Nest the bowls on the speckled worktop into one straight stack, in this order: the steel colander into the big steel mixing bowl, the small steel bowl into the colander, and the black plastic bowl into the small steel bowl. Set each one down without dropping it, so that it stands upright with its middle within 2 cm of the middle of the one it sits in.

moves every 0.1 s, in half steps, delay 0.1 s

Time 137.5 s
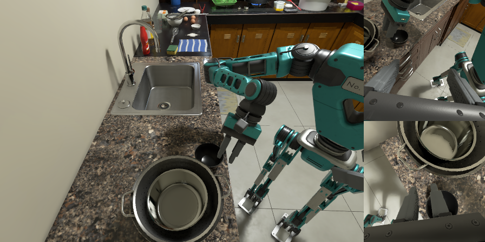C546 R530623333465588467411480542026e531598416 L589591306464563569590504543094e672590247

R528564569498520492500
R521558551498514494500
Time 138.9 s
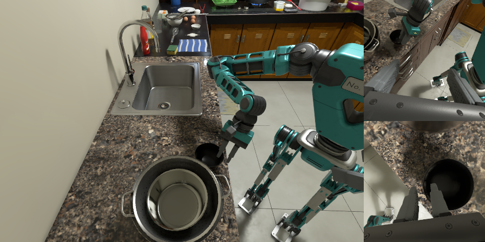C546 R533646345466590471417486554026e536603432 L589591306464563569590504543094e672589247

R490528490
R494516494500500500495
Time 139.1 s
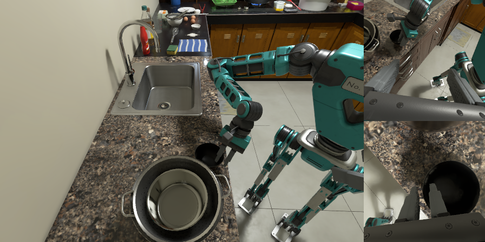C546 R532650344466590471417486554021e537605432 L589591306464563569590504543094e672589247

hold
hold
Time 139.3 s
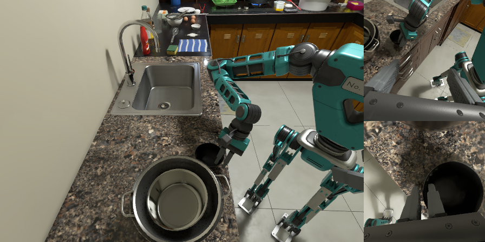C546 R531651343466590471417486554017e537606431 L589591306464563569590504543094e672589247

R502498502498500500495
hold
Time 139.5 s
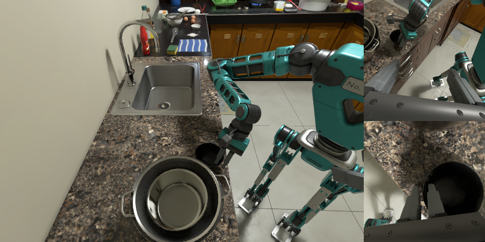C546 R531651343466590471417486554013e537606431 L589591306464563569590504543094e672589247

R500500500500500500497
hold
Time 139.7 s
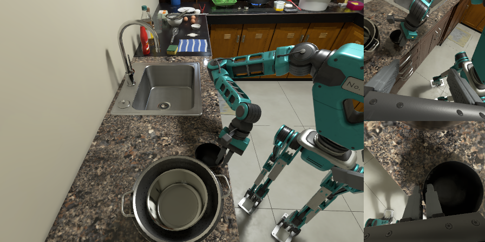C546 R531651343466589471417487554009e537606432 L589591306464563569590504543094e672589247

R500500500500500500497
hold
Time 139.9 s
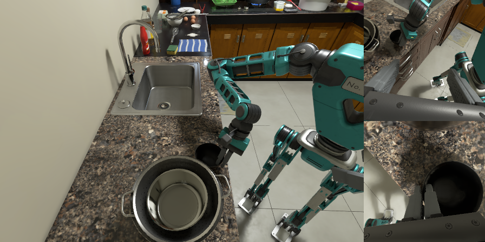C546 R531651343466590471417486554006e537606431 L589591306464563569590504543094e672589247

hold
hold
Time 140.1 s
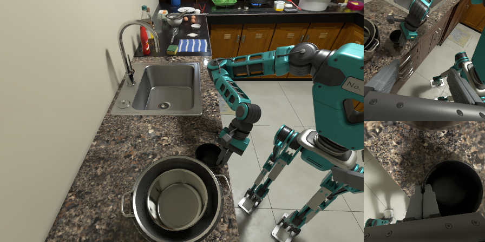C546 R531651343466589471417487554006e537606432 L589591306464563569590504543094e672589247

R498500500500500500497
hold
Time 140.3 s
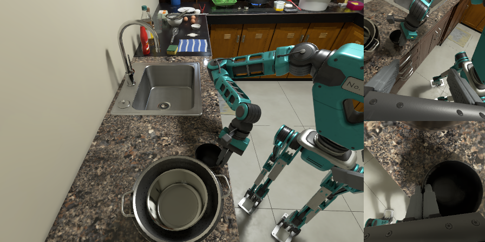C546 R531651343466590471417487554006e537606432 L589591306464563569590504543094e672589247

R500498500500500500505
hold
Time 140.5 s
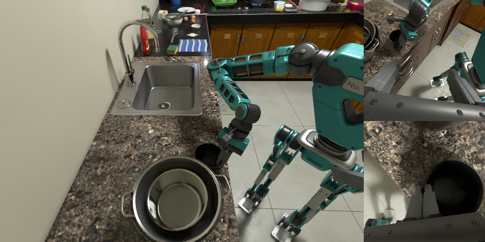C546 R531651343466590471417487554006e537606432 L589591306464563569590504543094e672589247

hold
R500500500
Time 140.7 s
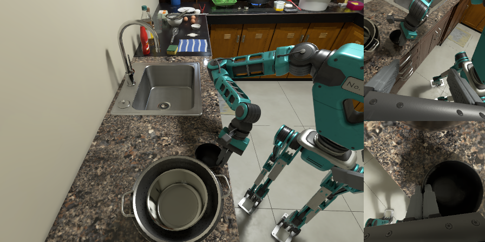C546 R531651343466590471417487554006e537606432 L589591306464563569590504543094e672589247

hold
hold
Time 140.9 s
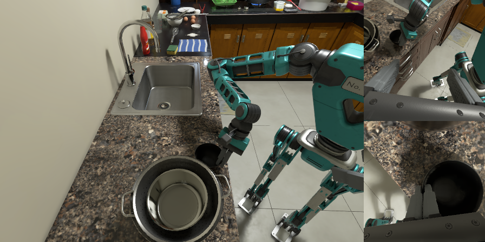C546 R531651343466590471417487554006e537606432 L589591306464563569590504543094e672589247

R500480500
R500454500
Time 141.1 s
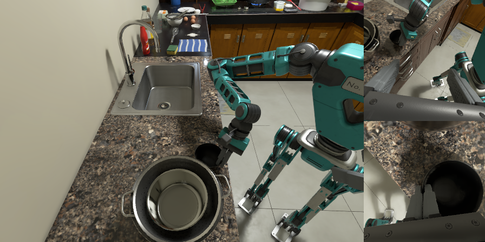C546 R531651343467590471417487554006e537606432 L589591306464563569590504543094e672589247

R500432500
R500416500e488470486
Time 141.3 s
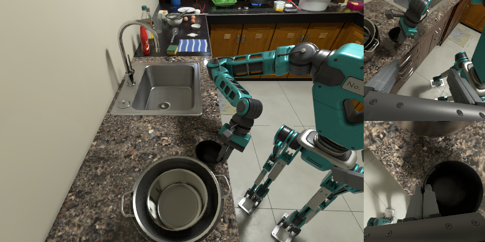C546 R531644343466590471417487555006e536604431 L589591306464563569590504543094e672589247

R500406496e484466480
R496402492502500498500e483470468
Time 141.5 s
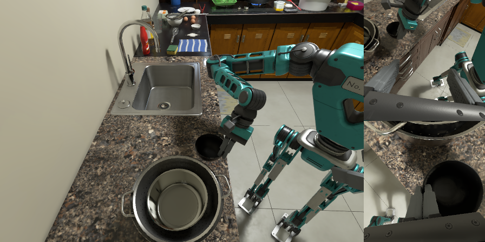C546 R531634343466589471417487555006e535601430 L589591306464563569590504543094e672589247

R490402484e481474458
R485406474e481472448
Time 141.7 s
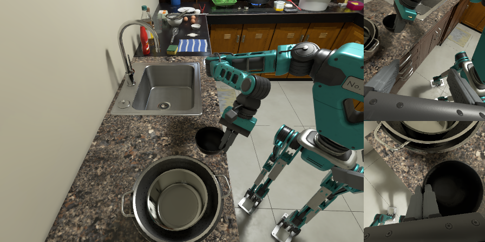C546 R530620341467590471417487555006e532596424 L589591306464563569590504543094e672589247

R473418457e482472438
R463434443500500498500e484464438
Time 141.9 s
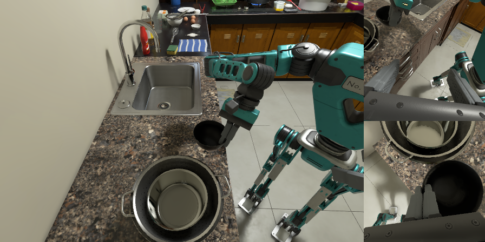C546 R529613338467590471417487554006e531594421 L589591306464563569590504543094e672589247

R454460431e490466434
R448480421e494476432
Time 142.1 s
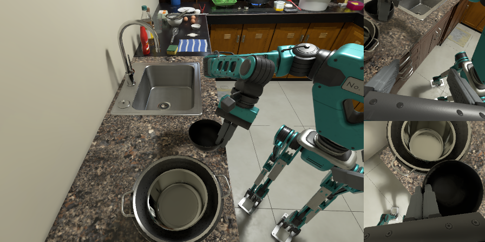C546 R524607332469591472417488554006e529591414 L589591306464563569590504543094e672590247

R446504417e500494430
R446522419498500500500e504506434
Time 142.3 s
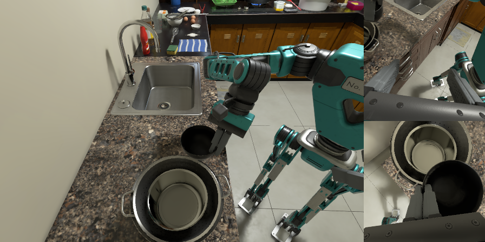C546 R518605323469591472417488554006e529588406 L589592306464563569590504543094e672590247

R450540423
R454554429
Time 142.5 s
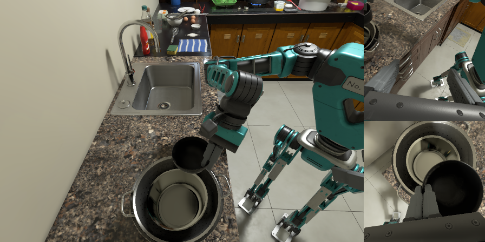C546 R512608314470591472417489554006e529588398 L589591306464563569590504543094e672589247

R459562439
R465564449500500500500
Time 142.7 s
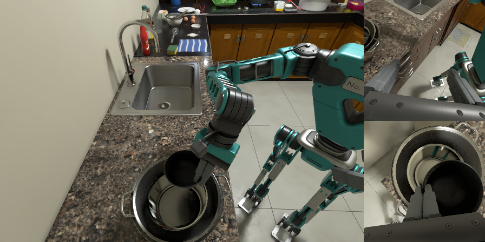C546 R508614306470591472417489554006e530589392 L589591306464563569590504543094e672589247

R475554463
R485540476
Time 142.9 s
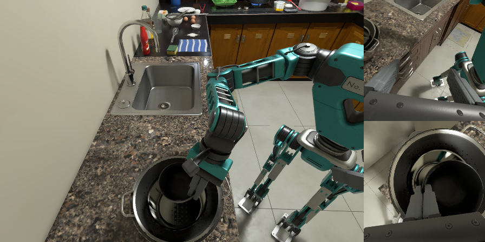C546 R504621301470591472417489554006e531591387 L589591306464563569590504543094e672589247

R492524490
R498510498
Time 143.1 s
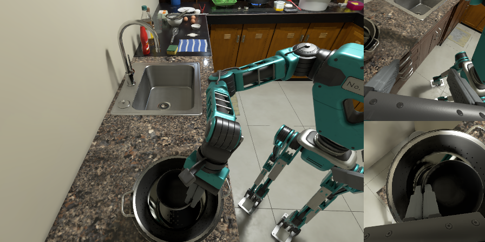C546 R503625299470591472417489554006e532593385 L589591306464563569590504543094e672589247

hold
hold
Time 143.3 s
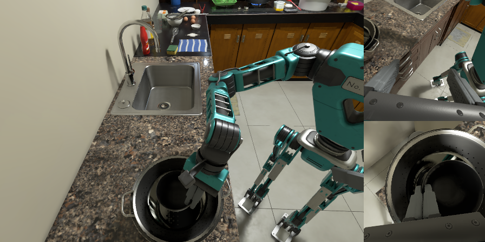C546 R503625299470591471417489554006e532593385 L589591306464563569590504543094e672589247

R498522500
R496544500498500500500
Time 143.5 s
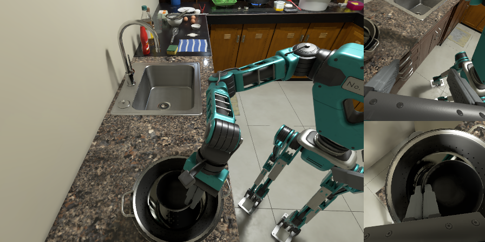C546 R503625299470591471417489554006e532593385 L589591306464563569590504543094e672589247

R496554500
R498548500
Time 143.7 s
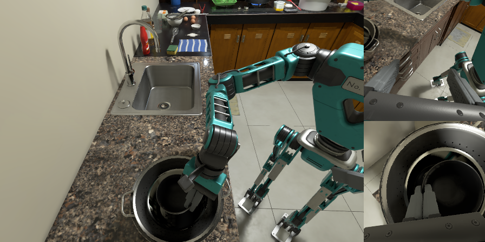C546 R502631299470591471417490554006e532596385 L589591306464563569590504543094e672589247

R500536500
R500522500
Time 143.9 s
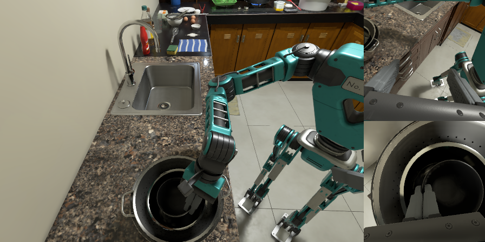C546 R502637299470591471417490554006e533599386 L589591306464563569590504543094e672589247

R500512500
hold
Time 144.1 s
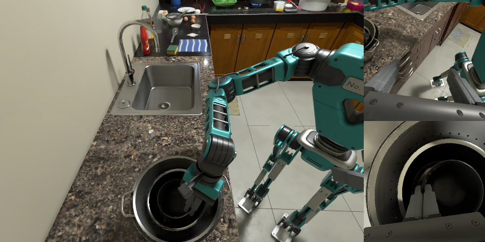C546 R502639299470591471417490554006e533599386 L589591306464563569590504543094e672589247

hold
hold
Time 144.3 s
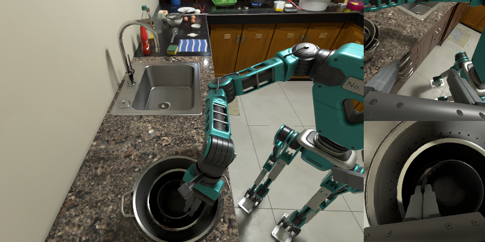C546 R502639299470591471417490554006e533600386 L589591306464563569590504543094e672589247

R500498500500500500510
R500498500500500500507
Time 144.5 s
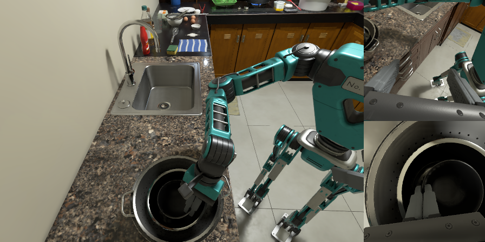C546 R502639299470591471417490554006e533600386 L589591306464563569590504543094e672589247

hold
R500500500
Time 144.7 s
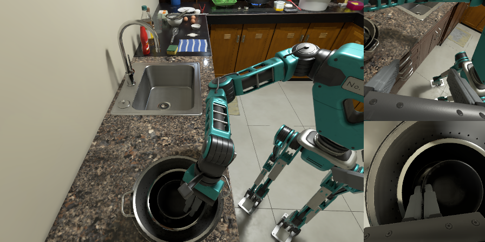C546 R502639299470591471417490554012e533600386 L589591306464563569590504543094e672589247

hold
hold
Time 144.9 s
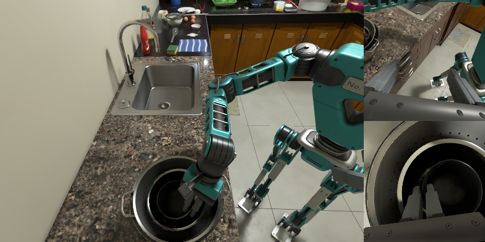C546 R502639299470591471417490554013e533600386 L589591306464563569590504543094e672589247

hold
hold
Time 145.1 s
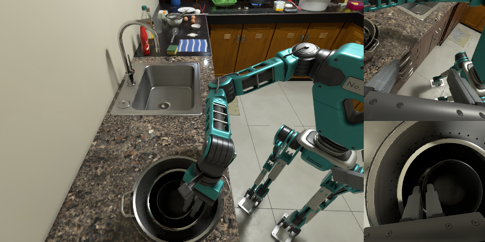C546 R502639299470591471417490554013e533600386 L589591306464563569590504543094e672589247

R502480500
R504458498
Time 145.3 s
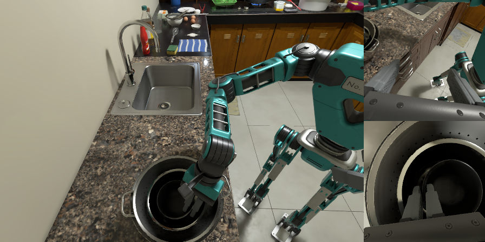C546 R502638299470591471417490554013e533600386 L589591306464563569590504543094e672589247

R506438498500502500500
R510428500498502500540
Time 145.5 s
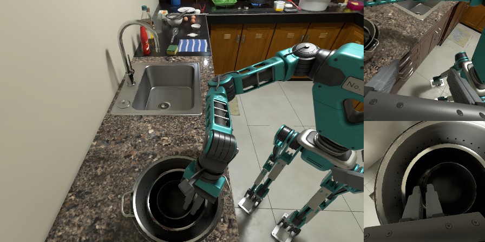C546 R503633298470591471417490555013e533598386 L589591306464563569590504543094e672589247

R522424515494506500540
R535428531490510502540
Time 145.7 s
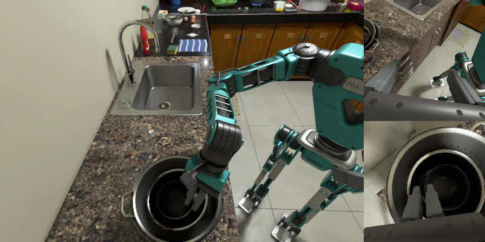C546 R504624299469590470418490556013e532594385 L589591306464563569590504543094e672589247

R547436545486514502540
R551442551484516500540
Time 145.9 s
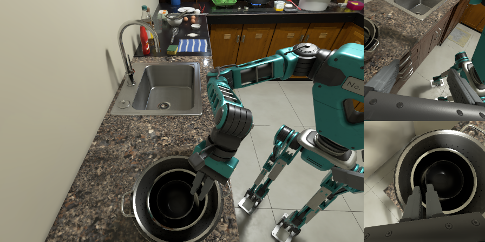C546 R509616303467588467420492560013e531592389 L589591306464563569590504543094e672589247

R551448553486514500540
R547454549488512500540
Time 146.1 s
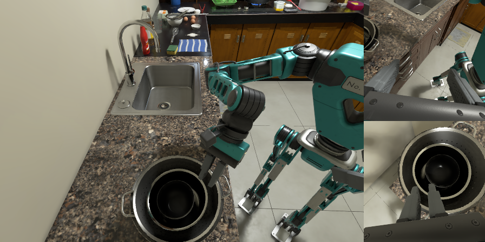C546 R514610309465586464424496565023e530591395 L589591306464563569590504543094e672589247

R539462539492510500540
R527474529494506500540
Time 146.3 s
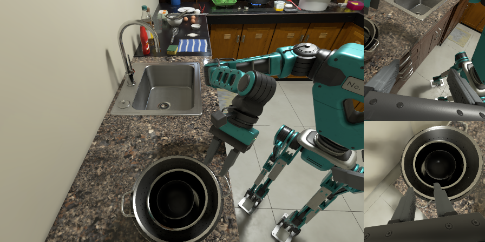C546 R519605314463584461427499568041e529591400 L589591306464563569590504543094e672589247

R514488514498502500540
R504498504500500500539
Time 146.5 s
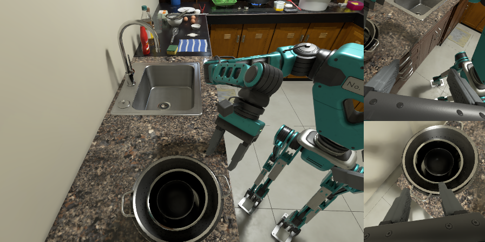C546 R522602317462584461428500569064e529590403 L589591306464563569590504543094e672589247

R500500500
R500500500
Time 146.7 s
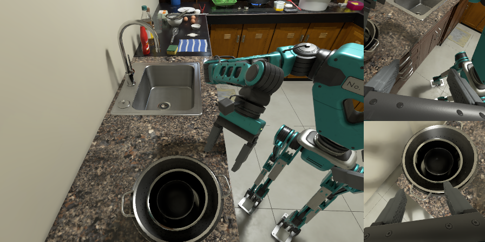C546 R522602317462584461428500569077e529590402 L589591306464563569590504543094e672589247

hold
hold
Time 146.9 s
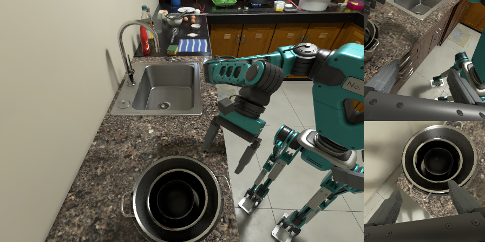C546 R522602317462584461428500569094e529590403 L589591306464563569590504543094e672589247

hold
hold
